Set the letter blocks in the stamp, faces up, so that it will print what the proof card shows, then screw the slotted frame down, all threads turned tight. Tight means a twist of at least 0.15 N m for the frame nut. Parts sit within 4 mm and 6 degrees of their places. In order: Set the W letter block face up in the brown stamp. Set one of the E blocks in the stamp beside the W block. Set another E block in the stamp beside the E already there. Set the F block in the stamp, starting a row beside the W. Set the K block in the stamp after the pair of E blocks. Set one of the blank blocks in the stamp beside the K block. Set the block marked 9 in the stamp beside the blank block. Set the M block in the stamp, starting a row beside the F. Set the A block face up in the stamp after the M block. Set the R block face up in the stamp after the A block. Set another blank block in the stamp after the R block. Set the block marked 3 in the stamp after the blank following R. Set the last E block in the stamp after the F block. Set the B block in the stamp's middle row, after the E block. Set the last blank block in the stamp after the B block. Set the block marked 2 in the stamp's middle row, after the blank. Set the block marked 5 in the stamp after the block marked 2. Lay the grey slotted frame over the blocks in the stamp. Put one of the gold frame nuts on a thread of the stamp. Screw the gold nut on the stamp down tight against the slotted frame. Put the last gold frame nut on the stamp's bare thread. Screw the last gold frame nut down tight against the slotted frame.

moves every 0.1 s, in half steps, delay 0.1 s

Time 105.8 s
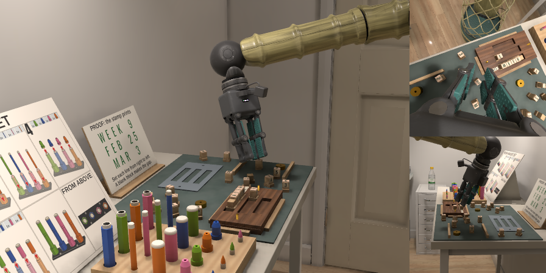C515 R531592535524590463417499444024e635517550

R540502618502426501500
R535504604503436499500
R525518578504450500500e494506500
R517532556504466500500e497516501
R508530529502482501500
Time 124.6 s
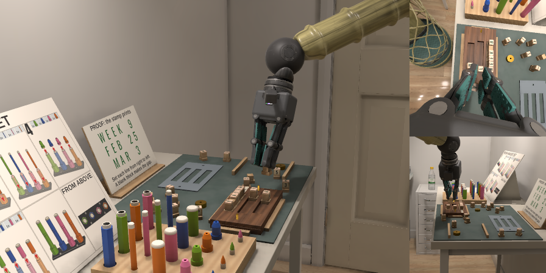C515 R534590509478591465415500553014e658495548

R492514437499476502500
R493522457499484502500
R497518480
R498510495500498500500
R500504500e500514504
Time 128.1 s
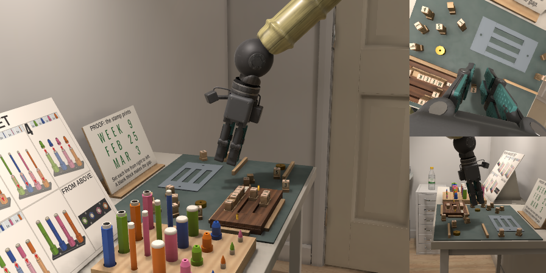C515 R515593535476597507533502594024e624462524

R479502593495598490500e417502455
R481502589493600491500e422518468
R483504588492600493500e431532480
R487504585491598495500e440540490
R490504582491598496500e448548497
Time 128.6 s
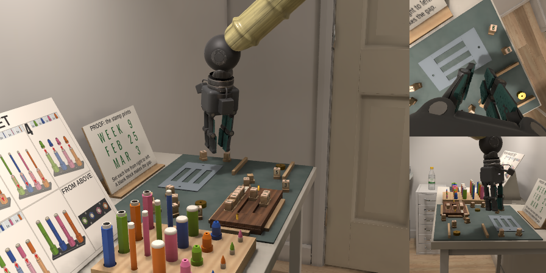C515 R510593560495599514596501529024e604464514

R489502579492598499500e454552502
R489504573491596501500e463556507
R489504568492596503500e468556511
R489502562493590506500
R490504554495580507500
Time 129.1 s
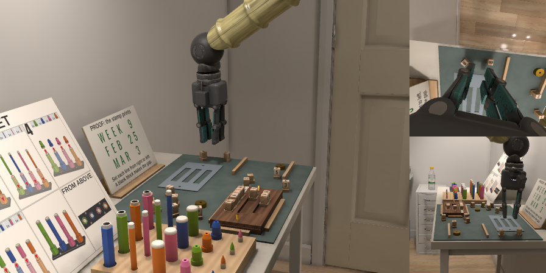C515 R507594581503600504581500441024e592479516

R491518539496562505500
R493532525499542504500
R497528514499522502500
R500514504
R501504498502500501500
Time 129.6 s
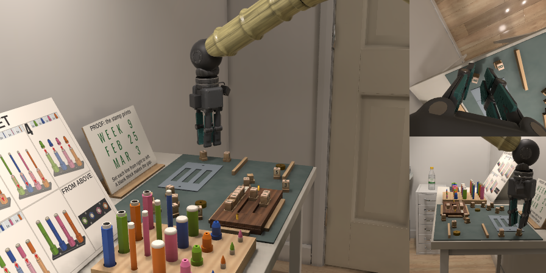C515 R505599589500600499548499413024e588491518

hold
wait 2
R500500500
hold
hold
R497518501
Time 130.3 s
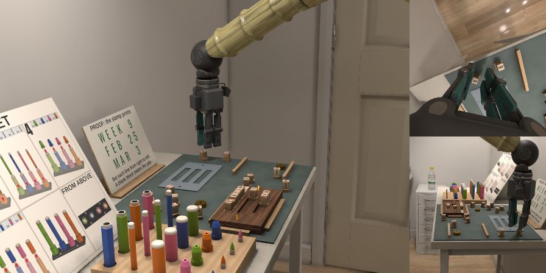C515 R505600588500600500549500413024e588491518

R497536501500498500500
R497534501
R499516502500500500488
R501504498
hold
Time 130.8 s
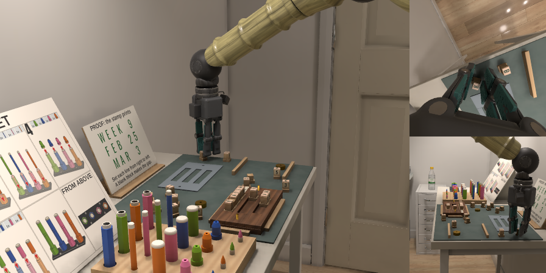C515 R504606589500600500549500413023e586495519

hold
R500500500
R500498500
R500494500
R500478500
R501460498500498500500e511476498
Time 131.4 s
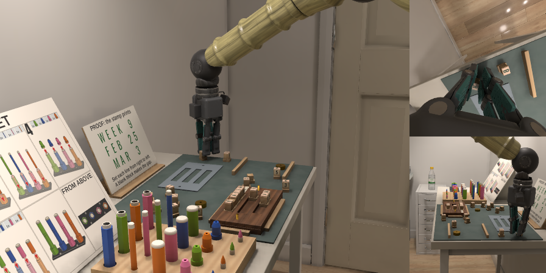C515 R504606589500600500549500413014e586495519

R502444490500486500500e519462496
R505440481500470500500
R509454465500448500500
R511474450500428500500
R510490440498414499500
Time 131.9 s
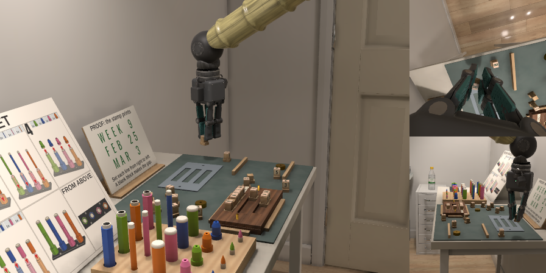C515 R506593584500600500568500427014e591484518

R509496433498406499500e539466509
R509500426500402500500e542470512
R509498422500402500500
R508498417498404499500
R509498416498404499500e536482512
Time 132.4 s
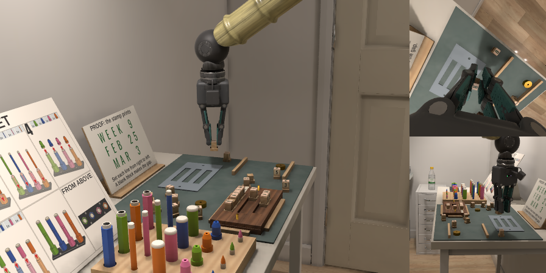C515 R508592566500600501600500506014e601473519

R510500412498404499500e537486514
R514500409498404499500
R515500405498404499500
R516498403498402499500e531492514
R521498401498402499500e532496517
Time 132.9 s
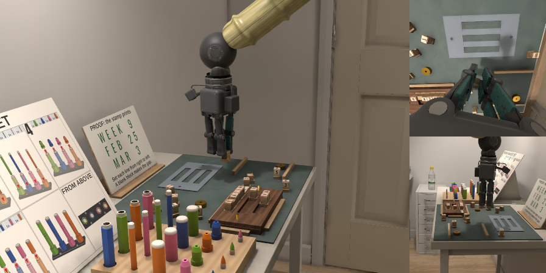C515 R512592541500600501555499583014e610468521

R527500403498404499500e531498514
R531500398498404499500e529500513
R533500399498404499500e527502515
R536500400498402499500e525504514
R539500406498404499500e522506515
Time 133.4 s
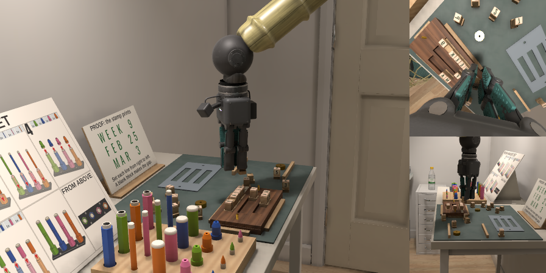C515 R519592513500600501466499594014e618466524

R539500414498412499500e520508514
R537502426498422499500e515510512
R528514444498440499500e505514510
R519524462498460499500e496518511
R510522480498480499500e495516509
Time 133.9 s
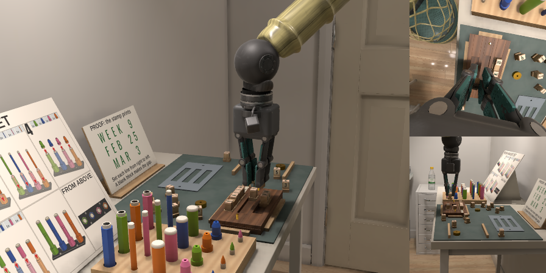C515 R529593492500600501410499543014e622468527

R504512495e497510503
R500504500e499504502
R500502500
hold
hold
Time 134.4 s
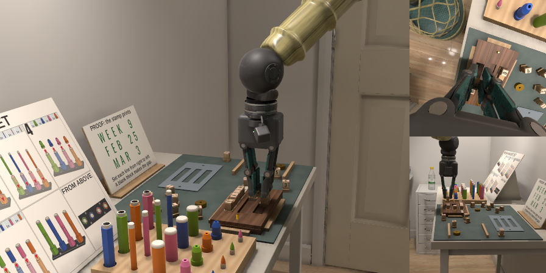C515 R530596490500600500406500535014e621470528

hold
R498516499504500500500
R498532499506500500500
R497530497
R499520497
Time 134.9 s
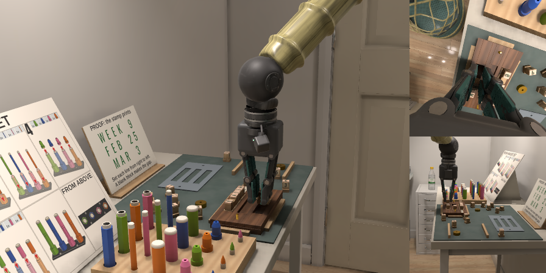C515 R530601489500600502406499535014e618470527

R503514503
R502510505
R501506503
R500504500500500500503e497506501
Re497506501
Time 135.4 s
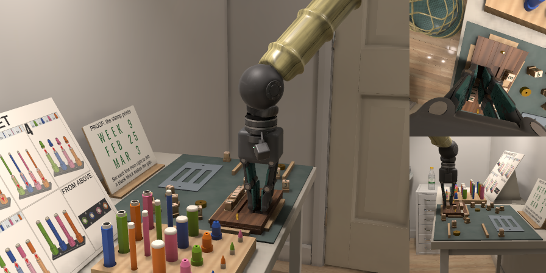C515 R530604490500600502406499535014e617472527

hold
hold
R501500498
hold
hold
R500476500
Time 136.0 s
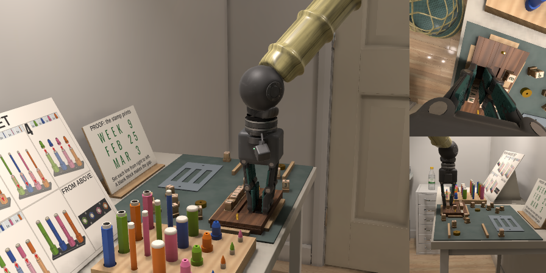C515 R530604490500600502406499535017e616472527

R499454504500500500507e523482500
R499450519495496502500e544498519
R500462539486490503500
R501476569474482507500
R500488594467474509500e600600579
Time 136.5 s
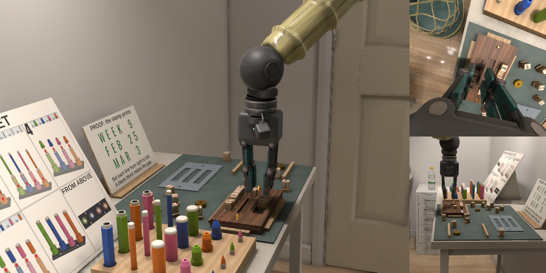C515 R530595494498600498405499532024e625472531

R500494616458470508500e594630579
R500496627455468506500e572634564
R499498620455470504500e539618543
R498502606461472502500e505600526
R495520580470478501500
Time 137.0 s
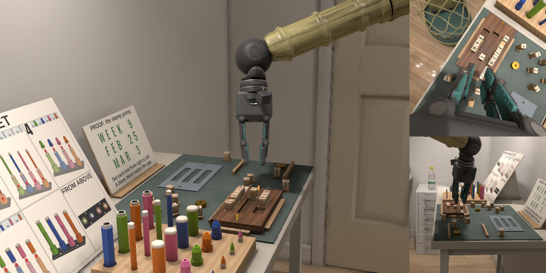C515 R530592524498592460400500505024e646503549

R495536552480486501500
R497530525492492499500
R499514508
hold
R499502497500500500500
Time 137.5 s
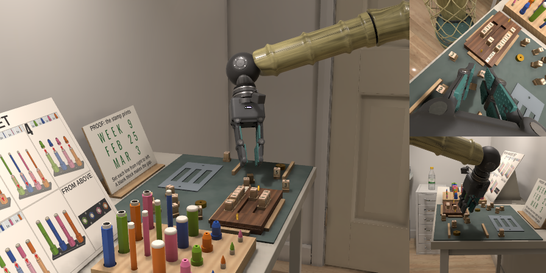C515 R530598537504584446400500493024e642517551

hold
R500500500
hold
R500500500
hold
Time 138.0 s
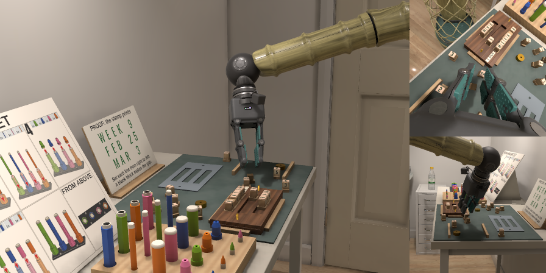C515 R530598537504584445400500493024e642517551

hold
R501518498
R501536498500498500500
R500534500
R500518500
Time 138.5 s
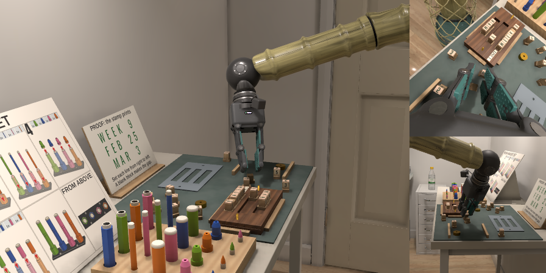C515 R530602537504584446400500492024e641519551

hold
hold
R500500500500500500488
hold
hold
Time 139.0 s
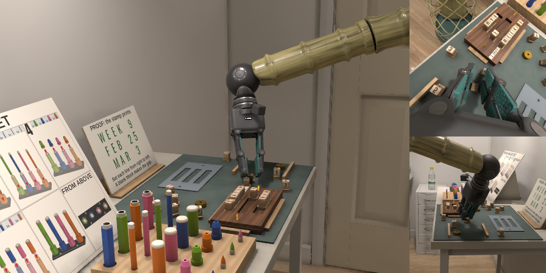C515 R530604537504584445400500492019e641520551

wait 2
R498498499
R498492499
R500476500
R501460496e511484500
R500446483500504500500e515476499
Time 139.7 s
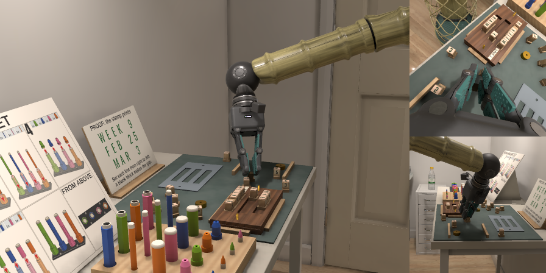C515 R530602537504584445400500492014e641518551

R498444467500508500500e518468498
R498456444500514500500e522464498
R498474422500520500500e524470499
R499488408500524500500e526476499
R499496397500526500500e518478498
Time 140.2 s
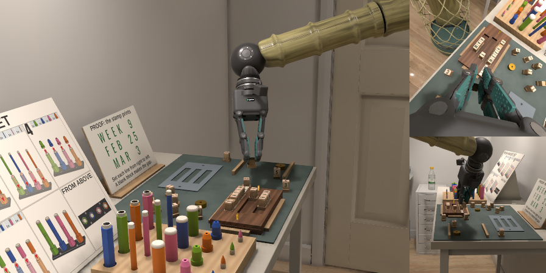C515 R529590525498584446400500503014e646510551

R498498394500526500500
R498500394498526499500
R498500400498526499500
R498502416499522502500
R499512435499516502500e493486495
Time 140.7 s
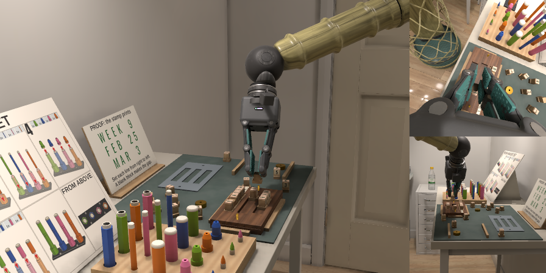C515 R529590498486584448404500527014e649502549

R499524457498512499500e492500499
R500522478e493508502
R498512493e497504501
Re499504502
R500502500
